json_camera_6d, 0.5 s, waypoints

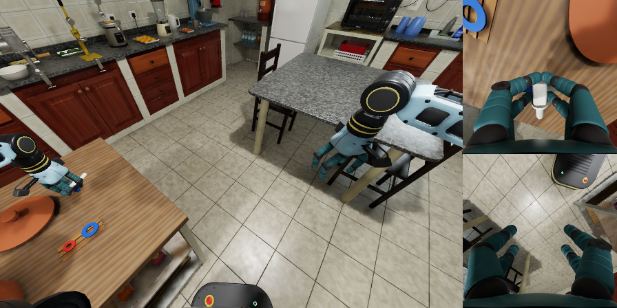R 287 36 471, 0 67 74, -98 16 -14, 71, tips 19 -43 131, 19 44 131, -19 44 131, -19 -44 132. L -583 127 608, 0 67 75, -99 -13 11, 0, tips 19 8 128, 19 -5 126, -19 -16 131, -19 17 131. Base. Camera 611, 0 -67 -74
{"right": {"position": [0.287, 0.036, 0.471], "rotation": [0.214, 0.723, -0.657, -0.977, 0.157, -0.145], "gripper": 0.071, "thumb": [0.019, -0.043, 0.131], "index": [0.019, 0.044, 0.131], "middle": [-0.019, 0.044, 0.131], "ring": [-0.019, -0.044, 0.132]}, "left": {"position": [-0.583, 0.127, 0.608], "rotation": [-0.169, 0.735, -0.656, -0.986, -0.129, 0.110], "gripper": 0.000, "thumb": [0.019, 0.008, 0.128], "index": [0.019, -0.005, 0.126], "middle": [-0.019, -0.016, 0.131], "ring": [-0.019, 0.017, 0.131]}, "base": [0.000, 0.000, 0.000]}

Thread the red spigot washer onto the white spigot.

{"right": {"position": [0.240, 0.018, 0.522], "rotation": [0.598, 0.599, -0.533, -0.801, 0.442, -0.403], "gripper": 0.042, "thumb": [0.019, -0.027, 0.131], "index": [0.019, 0.030, 0.132], "middle": [-0.019, 0.030, 0.132], "ring": [-0.019, -0.030, 0.132]}, "left": {"position": [-0.582, 0.034, 0.504], "rotation": [-0.169, 0.732, -0.660, -0.986, -0.127, 0.112], "gripper": 0.000, "thumb": [0.019, 0.003, 0.125], "index": [0.019, 0.005, 0.121], "middle": [-0.019, 0.006, 0.121], "ring": [-0.019, -0.007, 0.120]}, "base": [0.000, 0.000, 0.000]}
